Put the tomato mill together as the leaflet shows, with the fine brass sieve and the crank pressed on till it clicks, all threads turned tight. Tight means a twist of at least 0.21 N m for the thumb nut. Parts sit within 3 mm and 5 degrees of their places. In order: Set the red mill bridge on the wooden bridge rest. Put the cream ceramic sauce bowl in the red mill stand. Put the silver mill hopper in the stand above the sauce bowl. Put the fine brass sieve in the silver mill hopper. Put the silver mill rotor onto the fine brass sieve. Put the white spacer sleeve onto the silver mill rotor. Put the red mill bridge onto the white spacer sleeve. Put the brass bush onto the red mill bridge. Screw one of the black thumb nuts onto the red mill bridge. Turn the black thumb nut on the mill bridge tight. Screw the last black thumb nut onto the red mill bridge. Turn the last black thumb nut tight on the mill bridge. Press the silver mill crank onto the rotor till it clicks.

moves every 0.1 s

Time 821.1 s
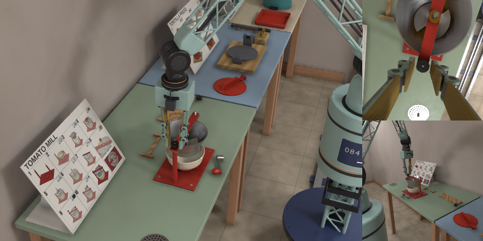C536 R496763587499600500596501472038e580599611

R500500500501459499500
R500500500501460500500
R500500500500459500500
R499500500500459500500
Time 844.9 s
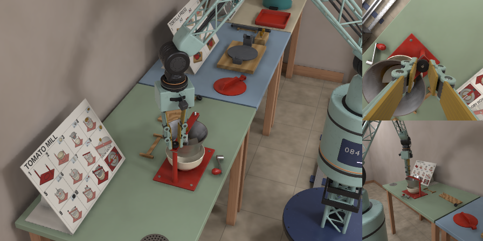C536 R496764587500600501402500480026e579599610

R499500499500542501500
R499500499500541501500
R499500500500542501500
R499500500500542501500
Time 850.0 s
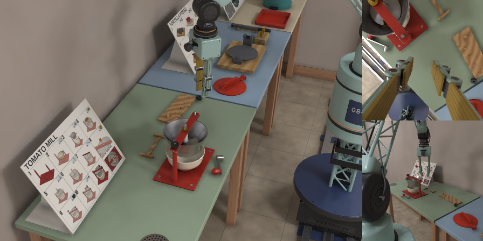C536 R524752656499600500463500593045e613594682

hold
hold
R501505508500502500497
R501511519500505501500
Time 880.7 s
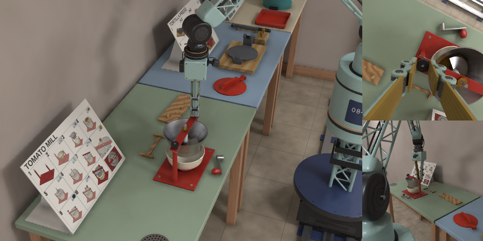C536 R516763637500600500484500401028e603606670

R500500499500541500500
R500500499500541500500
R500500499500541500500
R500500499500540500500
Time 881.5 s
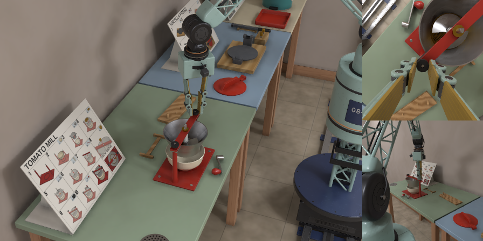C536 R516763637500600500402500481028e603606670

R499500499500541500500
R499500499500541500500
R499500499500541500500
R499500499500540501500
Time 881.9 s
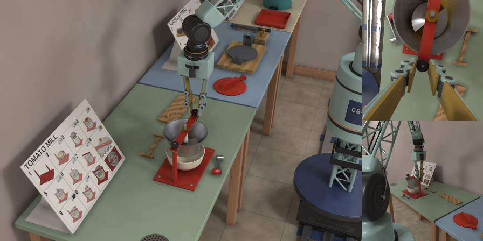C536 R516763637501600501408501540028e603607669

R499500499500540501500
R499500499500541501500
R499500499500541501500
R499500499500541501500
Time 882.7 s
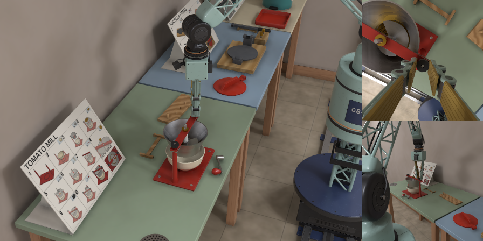C536 R516763637501600500505500600028e603606670

R499500500501541501500
R499500500501541500500
R499500500500540500500
R499500500500541500500
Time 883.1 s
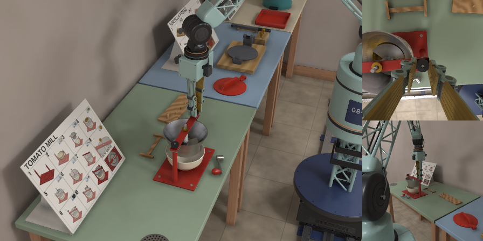C536 R516763637500600500555499584028e603606670

R499500500500541500500
R499500500500541500500
R499500500500541500500
R499500500500541500500
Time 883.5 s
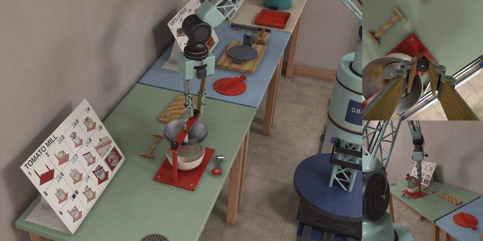C536 R516763637501600500593499538028e603606670

R499500500500541500500
R499500500500541500500
R499500500501541500500
R499500500501541500500
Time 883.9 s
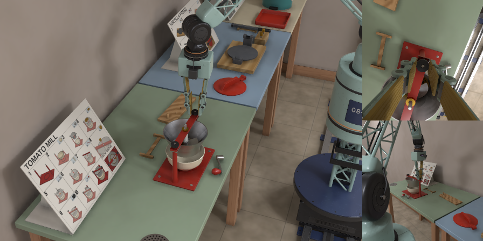C536 R516763637501600500596499471028e603607669

R499500500500540501500
R500500500500541501500
R500500500500536501500
R500500500500521500500
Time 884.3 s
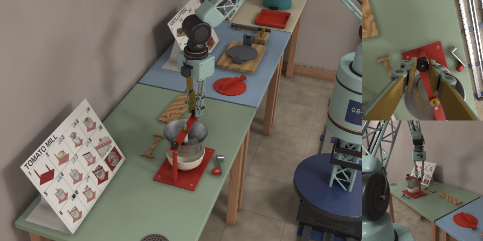C536 R516763637501600500568500427028e603607670

hold
hold
R500500500500499500510
hold
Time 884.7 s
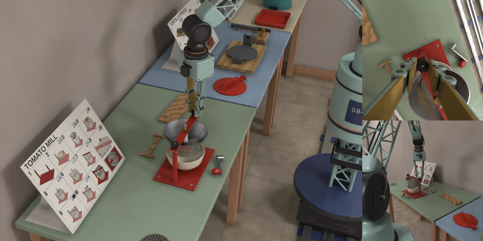C536 R516763637500600500559500420029e603606670

hold
hold
hold
R500500500500488500500
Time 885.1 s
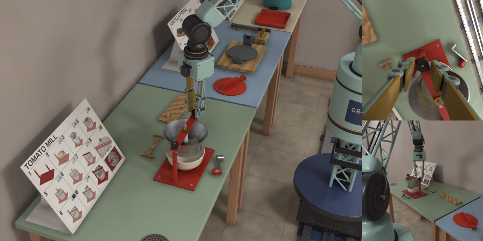C536 R516763637500600500560500420038e603606670

R500500500500472500500
R500500500500462500500
R500500500500459500500
R500500500500459500500
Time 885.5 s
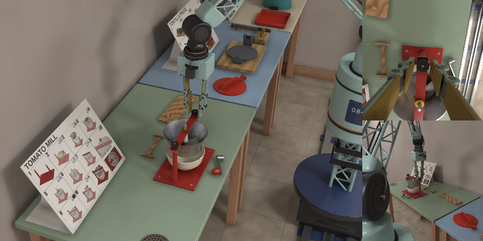C536 R516763637500600500594500465038e603606670

R500500500500459500500
R500500500500459500500
R500500500500459500500
R500500500500459500500
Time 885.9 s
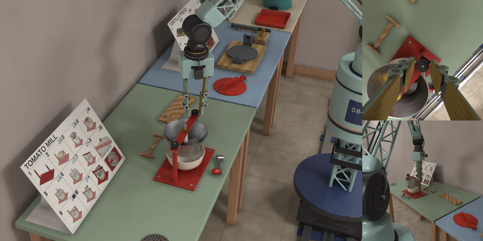C536 R516763637500600500597500524038e603606670

R500500500500459500500
R500500500500459500500
R500500500500460500500
R500500500500460499500
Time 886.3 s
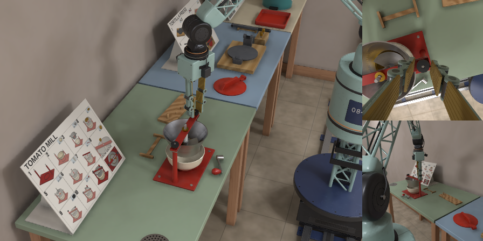C536 R516763637500600500566500575038e603606670

R500500500500459499500
R500500500500459500500
R500500500500459500500
R500500500500460500500
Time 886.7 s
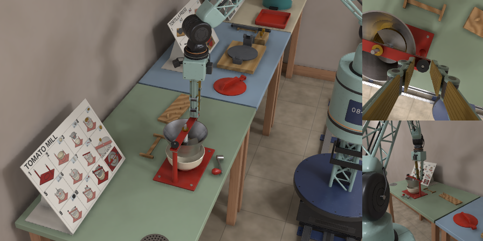C536 R516763637500600500511500599038e603606669

R499501500500460500500
R500500500500459500500
R500500500500459500500
R500500500500459500500
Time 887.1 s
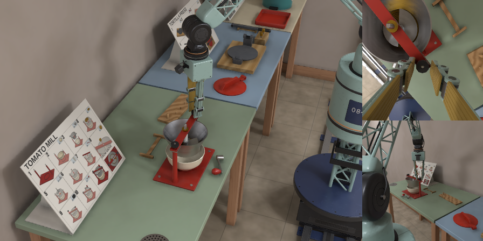C536 R516763637500600501453500588038e603607669

R500499500500459500500
R500500500500459500500
R500500500500460500500
R500500500500459499500
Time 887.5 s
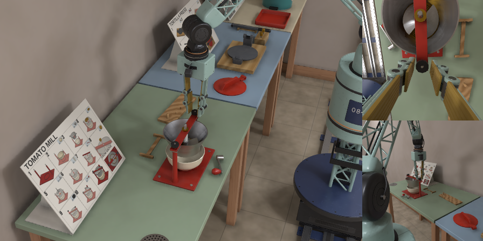C536 R516763637500600500411500546038e603606669

R500500500500459499500
R500500500500459500500
R500500500499459500500
R500500500499459500500
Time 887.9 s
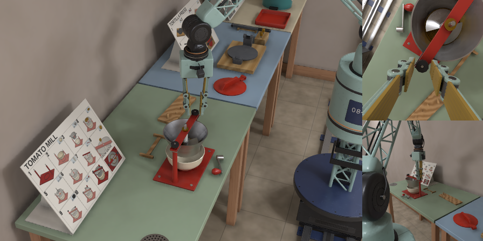C536 R516763637500600500400500494038e603607669

R500501500500460500500
R500500500500460500500
R500499500500459500500
R500500500500459500500
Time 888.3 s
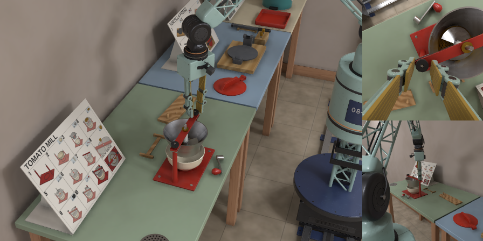C536 R516763637500600500426500432038e603607670

R500500500500459500500
R500500500500459500500
R500500500500459500500
R500500500500460500500
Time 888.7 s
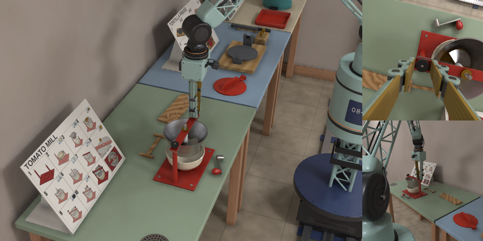C536 R516763637500600500471500404038e603607669

R500500500500462500500
R500500500500474500500
hold
hold
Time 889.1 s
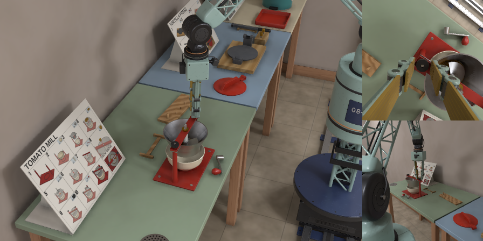C536 R516763637500600501509501400038e603606669

R500500500500501500479
hold
hold
hold
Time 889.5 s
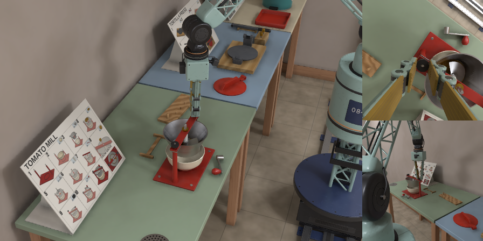C536 R516763637500600501508501400028e603606669

hold
hold
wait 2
R500500500500516500500
R500500500500533500500
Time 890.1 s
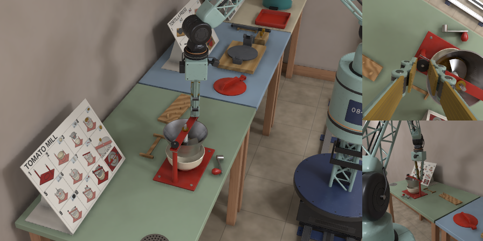C536 R516763637500600501492501400027e603607669

R500500500500541500500
R500500499500541500500
R500500499500541500500
R500500499500541500500
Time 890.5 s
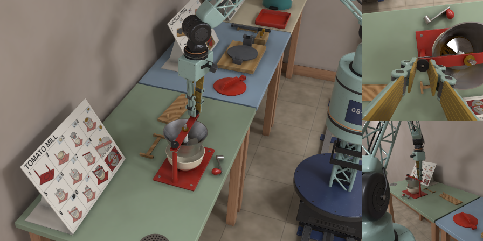C536 R516763637500600501443501418027e603607669

R500500499500541500500
R500500499500541500500
R500500499500540500500
R500500498500541500500
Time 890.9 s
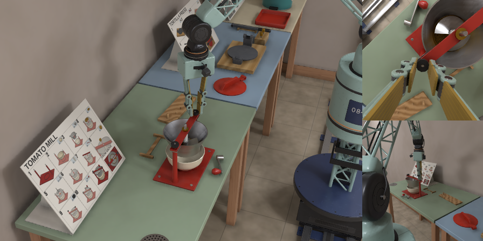C536 R516763637500600500406500465027e603606670

R500500498500541500500
R499500498500541500500
R499500498500541500500
R499500498500541500500
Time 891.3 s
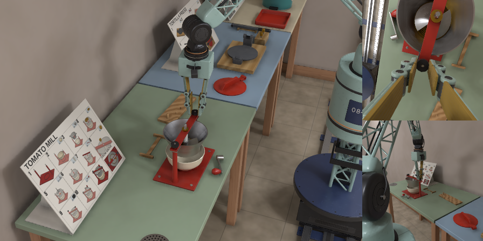C536 R516763637500600501405500532027e603606670

R499500498500540500500
R499500498500541500500
R498500498500541501500
R498500498500541501500
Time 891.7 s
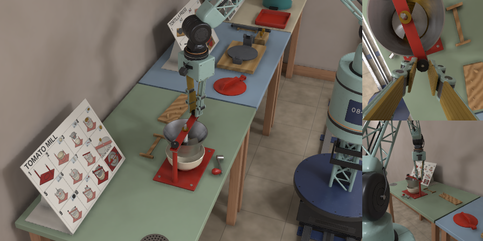C536 R516763637501600501440500580027e603607669

R498500499500540501500
R498500499500540501500
R498500499500541501500
R498500499500541501500
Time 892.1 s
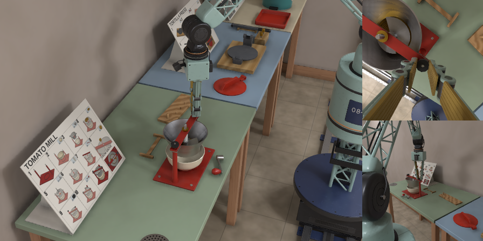C536 R516763637501600500496500600027e603607669

R498500499500541501500
R498500499500541501500
R498500500501541501500
R498500500501541501500
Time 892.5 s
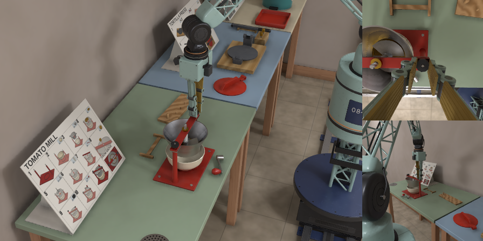C536 R516764637501600500554500584027e603607670

R498500500501541501500
R498500500501541501500
R498500500501541501500
R498500500501540501500
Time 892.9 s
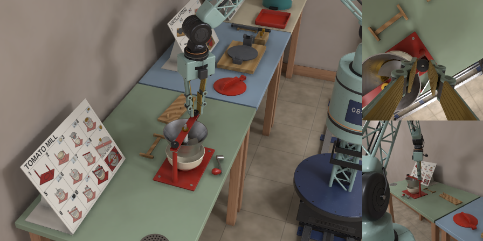C536 R516764637501600500589499545027e603607669

R499500501500540500500
R499500501500541500500
R499500501500541500500
R499500501500541500500
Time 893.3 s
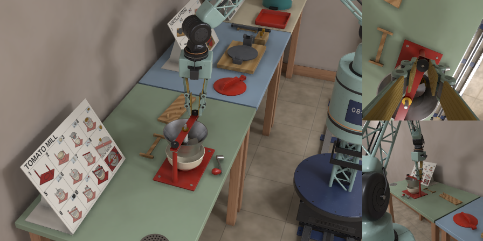C536 R516764637501600500598499479027e603607670

R499500501501541500500
R499500501501541500500
R500500501501541500500
R500500501500536500500
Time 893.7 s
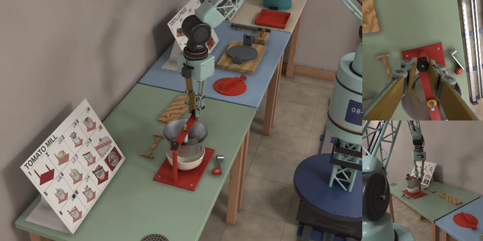C536 R516764637501600500569500428027e603607669

R500500501500520500500
R500500501500506500500
hold
hold
R500500500500500500511
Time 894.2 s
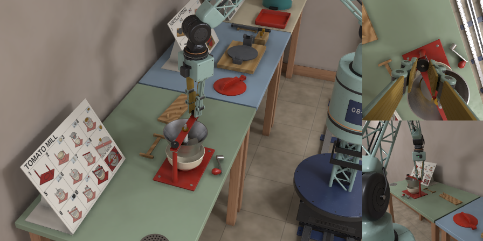C536 R516764637501600500560500420027e603607670

hold
hold
hold
R500500500500495500500
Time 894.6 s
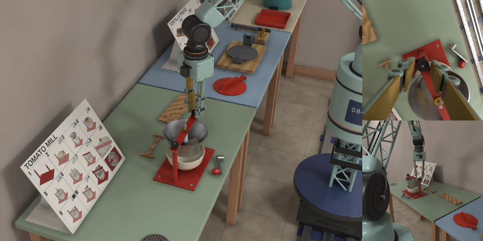C536 R516764637501600500561500421038e603607670

R500500500500480500500
R500500500500466500500
R500500500500460500500
R500500500500459500500
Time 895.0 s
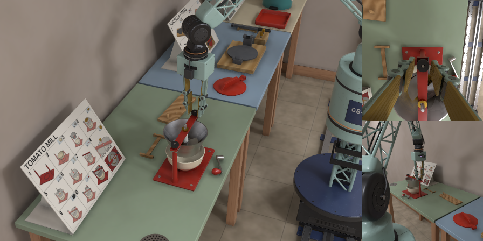C536 R516764637501600500591500458038e603607670

R500500500500459500500
R500500500500459500500
R500500500500459500500
R500500500500459500500
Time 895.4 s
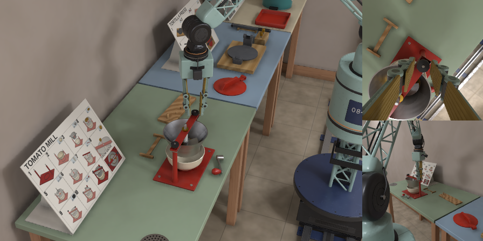C536 R516764637500600500598500518038e603607669

R500500500500460500500
R500500500500460500500
R500500500500459500500
R500500500500459500500
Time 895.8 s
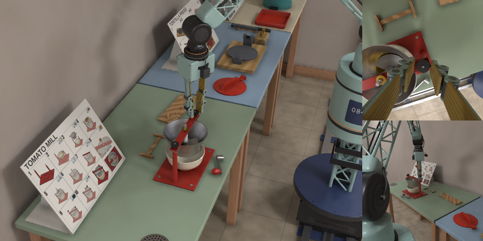C536 R516764637500600500576500565038e603607669

R500500500500459499500
R500500500500460499500
R500500500500460500500
R500500500500459500500
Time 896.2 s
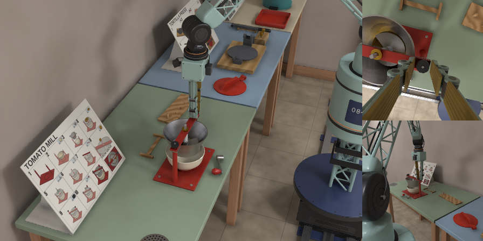C536 R516764637500600500519499598038e603607669

R500500500500459500500
R500500500500459500500
R501499500500460500500
R500500500500460500500
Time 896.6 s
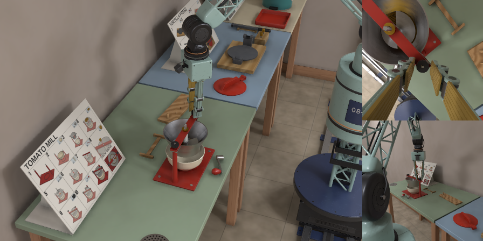C536 R516763637500600501460499591038e603607669

R500501500500459499500
R500500500500459499500
R500499500499459500500
R500500500499460500500
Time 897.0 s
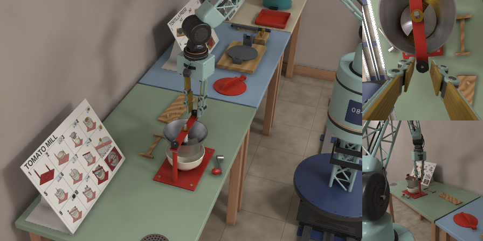C536 R516763637500600500415500552038e603607669

R500500500500460500500
R500501500500459500500
R500500500500459500500
R500500500500460500500
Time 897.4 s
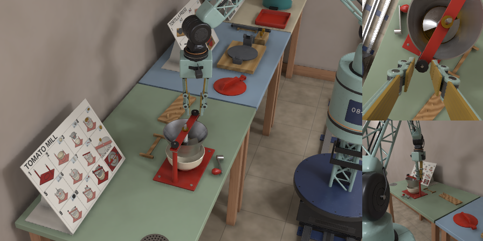C536 R516764637500600500400500494038e603607669

R500500500500460500500
R500500500500459500500
R500500500500459500500
R500500500500459500500
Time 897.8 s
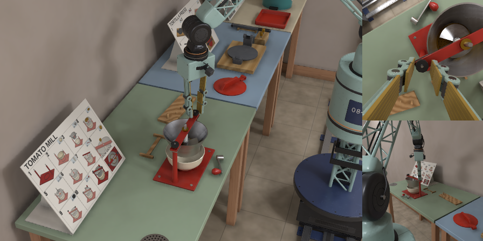C536 R516764637500600500421501439038e603607669

R500500500500459500500
R500500500500460500500
R500500500500460500500
R500500500500460500500
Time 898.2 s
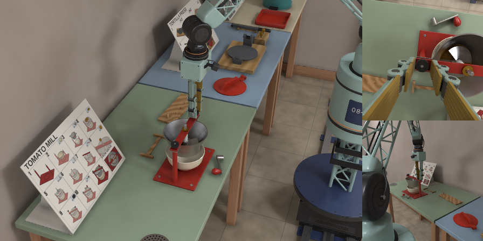C536 R516764637500600501469501405038e603607669

R500500500500473500500
R500500500500489500500
hold
R500500500500500499479
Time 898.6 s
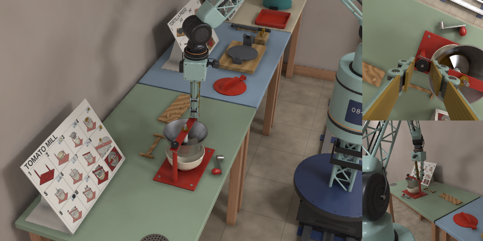C536 R516764637500600501486501401038e603607669

hold
hold
hold
hold
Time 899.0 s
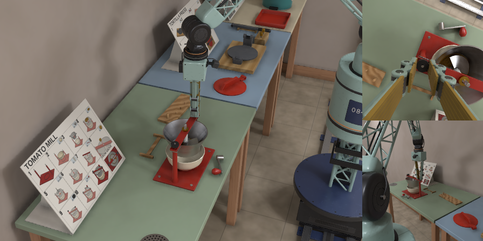C536 R516764637501600501486501401027e603607669

hold
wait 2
R500500500500518501500
R500500500500535501500
R500500500500542501500
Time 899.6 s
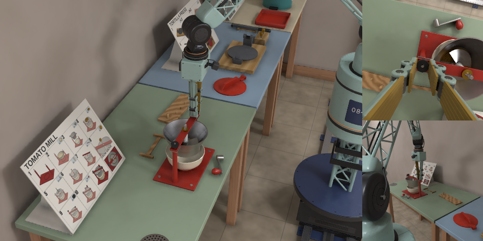C536 R516764637500600500462501407027e603607669

R500500499500542500500
R500500499500542500500
R500500499500542500500
R500500499500542500500
